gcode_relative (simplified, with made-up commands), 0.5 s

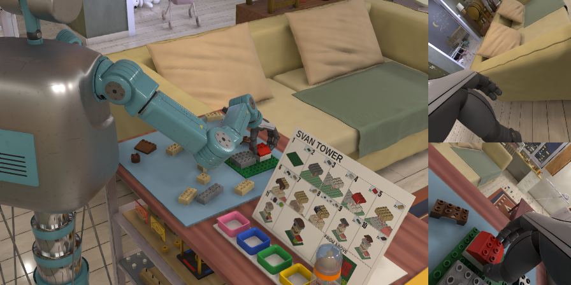R 471 -543 853, 0 0 -100, 78 -63 0, 43, tips 15 17 124, 21 75 125, 4 76 125. L 625 162 947, 0 0 -100, -100 0 0, 73, tips 15 -3 124, 21 -91 125, 4 -91 125. Base. Camera -1199 -839 1852, 83 23 -50, 27 -96 1

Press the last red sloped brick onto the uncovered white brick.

T1 G91 G1 X0.2 Y0.2 Z4.9 A0.0 B0.0 C0.0 S57.1
T1 M100 (thumb) 0.0 -11.0 0.6
T1 M100 (index) 0.0 9.7 0.5
T1 M100 (middle) -0.1 8.5 0.5
T2 G91 G1 X0.0 Y0.0 Z0.0 A0.0 B0.0 C0.0 S73.4
